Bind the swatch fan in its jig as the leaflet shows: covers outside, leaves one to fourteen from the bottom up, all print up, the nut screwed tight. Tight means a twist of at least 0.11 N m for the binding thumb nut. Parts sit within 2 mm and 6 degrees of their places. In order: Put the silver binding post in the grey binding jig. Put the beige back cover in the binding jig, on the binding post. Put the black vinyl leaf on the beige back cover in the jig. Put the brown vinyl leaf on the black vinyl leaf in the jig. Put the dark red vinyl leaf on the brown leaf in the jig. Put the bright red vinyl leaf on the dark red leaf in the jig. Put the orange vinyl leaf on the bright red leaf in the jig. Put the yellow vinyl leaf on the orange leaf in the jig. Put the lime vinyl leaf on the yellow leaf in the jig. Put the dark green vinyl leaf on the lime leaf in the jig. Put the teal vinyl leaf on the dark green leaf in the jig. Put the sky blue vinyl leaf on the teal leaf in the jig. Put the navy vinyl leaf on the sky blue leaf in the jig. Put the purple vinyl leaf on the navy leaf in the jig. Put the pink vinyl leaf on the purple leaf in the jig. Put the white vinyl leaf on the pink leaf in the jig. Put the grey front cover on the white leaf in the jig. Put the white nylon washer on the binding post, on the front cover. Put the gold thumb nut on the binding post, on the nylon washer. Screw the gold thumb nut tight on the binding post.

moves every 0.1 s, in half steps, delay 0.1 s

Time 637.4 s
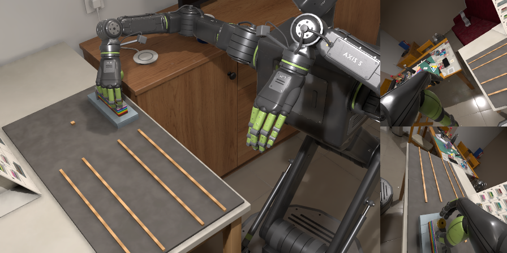C541 R427758583500600500514500401035t515521624i524572625m506572626r490540566l478539559e481722641 L530693465500600500567499574096t515512623i521394624m504394625r487393622l472396602e605665438

R502496500500434500500
R502498500500454500500
R502498500500474500500
R502498500500488500500
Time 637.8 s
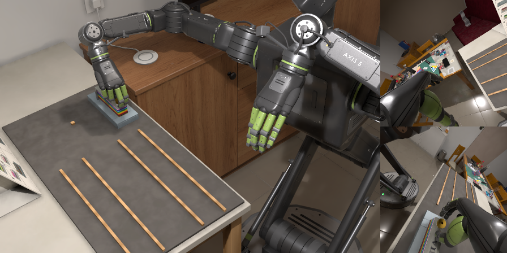C541 R427758583500600500555500416035t515521624i524572625m506572626r490540566l478539559e474717636 L530693465500600500567499574096t515512623i521394624m504394625r487393622l472396602e605665438

hold
hold
hold
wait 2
Rt500511500i500490500m500489500
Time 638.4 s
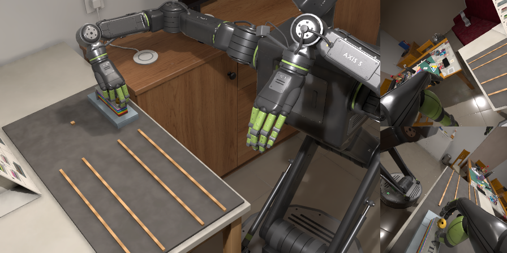C541 R427758583500600500557500418035t515521624i524572625m506572626r490540566l478539559e474716636 L530693465500600500567499574096t515512623i521394624m504394625r487393622l472396602e605665438

Rt500508499i500497500m500496499
Rt500503500i500497500m500496499
Rt500499500i500497500m500498500
Rt501512497i499492498m500492498r500501499l501500499
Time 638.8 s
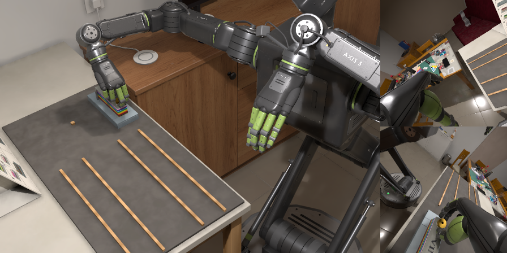C541 R427758583500600500557500418024t515527624i524566625m506566625r490540566l478539559e474716636 L530693465501600500567499574096t515512623i521394624m504394625r487393622l472396602e605665438

Rt502525491i498487496m500487495r500500497l501500497
Rt503532487i498485495m500485493
Rt503529488i498486495r500500497
Rt503529488i498485495m499485494r500500497l501500498
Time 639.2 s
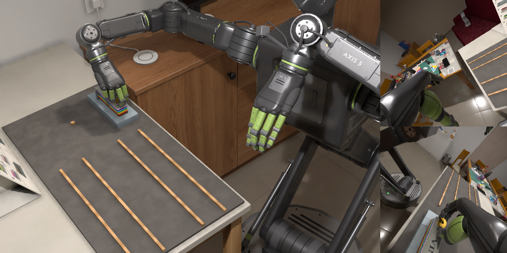C541 R427758583500600500557500418016t516531623i523562625m507562624r490540563l479539556e474716636 L530693465501600500567499574096t515512623i521394624m504394625r487393622l472396602e605665438

Rt503528489i498487495m499486494l501501498
R502496500500506500500t502526490i498488496m499487495r500500497l500501498
R502496500500518500500t502521492i499490497m500489495r500500497l500500498e510514508
R502498500500536502500t501513496i499494498m499493497l500500498
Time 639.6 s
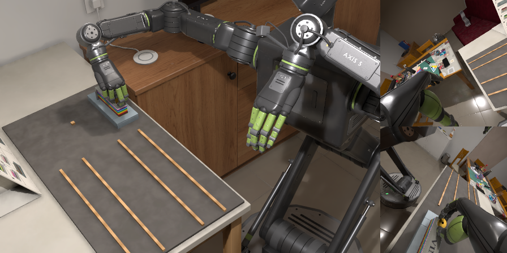C541 R427758583500600500552500415016t516531623i524562625m506563625r490540560l479540554e475718637 L530693465501600500567499574096t515512623i521394624m504394625r487393622l472396602e605665438

R502498500500556502500t500512496i499495498r500501497l500501498
R502498500500574500500t500511497i499496499m499494498l500501498e549542531
R502498500500590502500
R502498500500600502500t501513497r499501499l500501499
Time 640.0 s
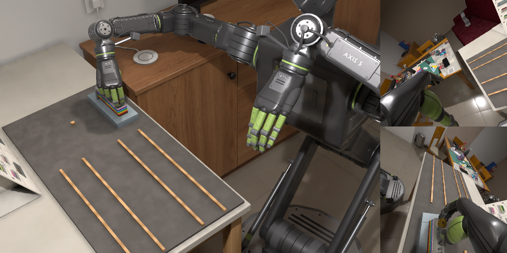C541 R427758583500600500501500400017t515531624i524562625m506563625r490541557l479541552e485726643 L530693465500600500567499574096t515512623i521394624m504394625r487393622l472396602e605665438

R502500500500602502500t502514496i499494498m500492497e563530529
R502498500499600502500t502516495i499493498m500491496r499502499
R500498498499598502500t502518494m500490496e539508517
R500498498500596500500i499492498
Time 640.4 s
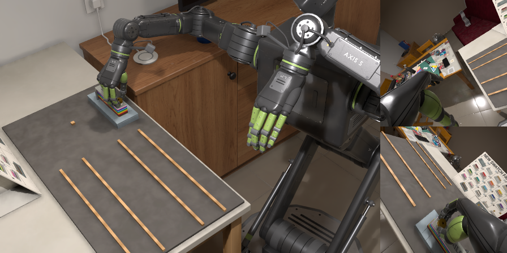C541 R427758583500600500432500426016t515531624i524562625m506563625r490542556l478542551e496730649 L530693465500600500567499574096t515512623i521394624m504394625r487393622l472396602e605665438

R500498498500596500500t502520493i498491497m500489495e501492504
R500498498500598502500t502519494m500489496
R500498498499600502500i498492498e458486482
R500498498499598502500
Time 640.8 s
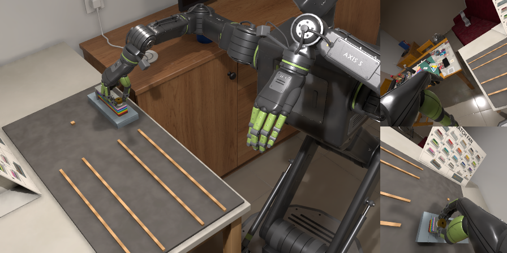C541 R427758583501600499400501490016t515531624i523561625m507563625r490543556l478542551e493727648 L530693465500600500567499574096t515512623i521394624m504394625r487393622l472396602e605665438

R500496498500588502500t503518494i499493498
R500496498500570502500t503517495m499490496
R500498500500550500500t503515495i499494498m499491496
R502498500502530500500t503515496
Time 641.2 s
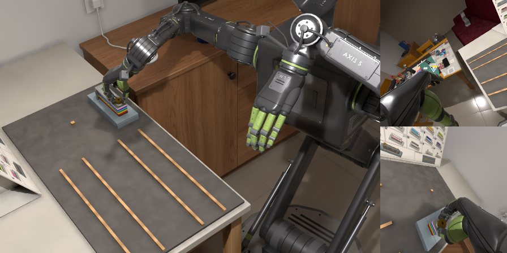C541 R427758583500600499409500542016t515531624i524561625m507563625r490543556l478542551e482720642 L530693465501600500567499574096t515512623i521394624m504394625r487393622l472396602e605665438

R502496500502514500500t502514496i499495498m499492497
hold
hold
Rt502512497i499496499m500493498
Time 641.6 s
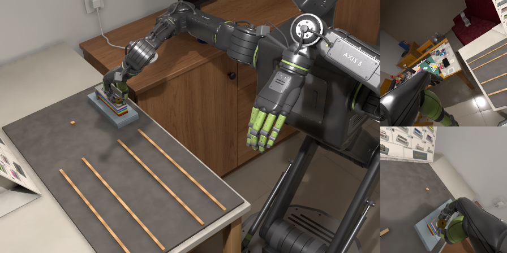C541 R427758583500600500412500548016t515530624i524561625m506562625r490543556l478542551e480719641 L530693465500600500567499574096t515512623i521394624m504394625r487393622l472396602e605665438

Rt501505499i500498500m500497499
Rt500499500i500501500m500501500
Rt500497500i500503500m500503500
Rt500496500i500505500m500505500
Rt500492500i500509500m500508500r500500503l501498502
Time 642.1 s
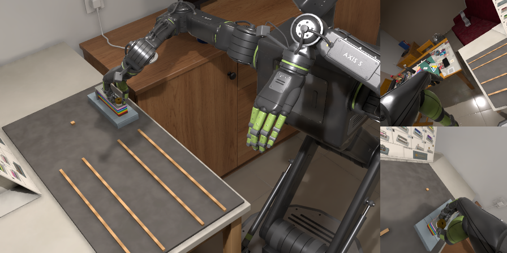C541 R427758583500600500412500547023t515527624i524564625m506565626r490543556l478542551e480719641 L530693465500600500567499574096t515512623i521394624m504394625r487393622l472396602e605665438

Rr500499504l501498503
Rt500496500r500498507l501498506
Rl500499505
Rt500501500r500501504l500499503
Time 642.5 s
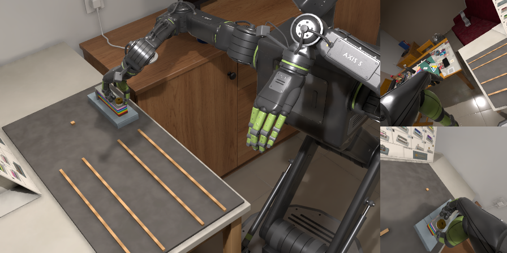C541 R427758583500600500412500547036t515521624i524571625m506572626r490541561l479539555e480719641 L530693465500600500567499574096t515512623i521394624m504394625r487393622l472396602e605665438

Rr500500502l500500502
Rr500500502l500500502
hold
R502498500500490500500
R502498500500478500500r500499501
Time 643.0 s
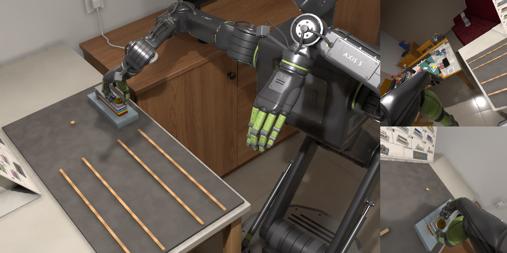C541 R427758583500600500412500547035t515522624i524572625m506572626r490541565l478539559e480719641 L530693465500600500567499574096t515512623i521394624m504394625r487393622l472396602e605665438

R502498500500458500500e536526522
R502498500500438498500
R502500500500420498500e564538531
R502500500500406498500
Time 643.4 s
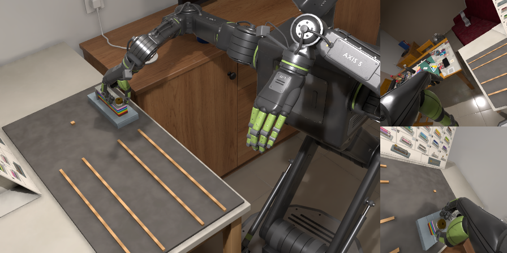C541 R427758583501600500401501511035t515522624i524572625m506572626r490540566l478539559e490726646 L530693465500600500567499574096t515512623i521394624m504394625r487393622l472396602e605665438

R502498500500400500500e550526518
R502498500500402500500
R502498500498404499500e509508502
R500498500498404499500
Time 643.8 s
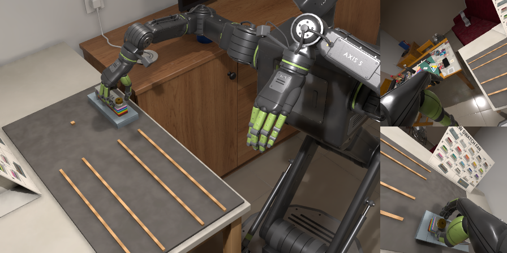C541 R427758583501600501414501449035t515522624i524572625m506572626r490540566l478539559e497728649 L530693465500600500567499574096t515512623i521394624m504394625r487393622l472396602e605665438

R500498498500402498500e467498485
R501498498500398500500
R501496498500398500500
R501496498500398498500e433466465
